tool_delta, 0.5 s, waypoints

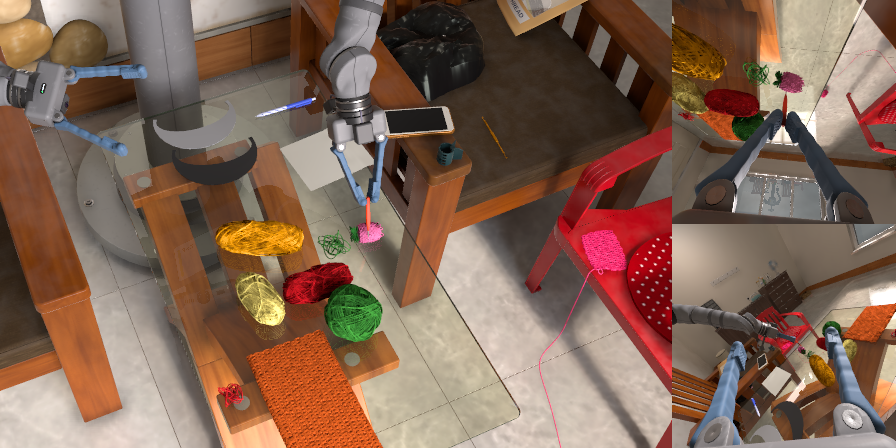R -295 1134 1091, 99 7 -15, -17 39 -91, 124. L 111 1347 1093, 18 86 -49, 94 0 34, 6. Camera 1465, 3 80 61, 100 -4 0

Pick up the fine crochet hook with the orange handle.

R500500500 L510504494500500499494
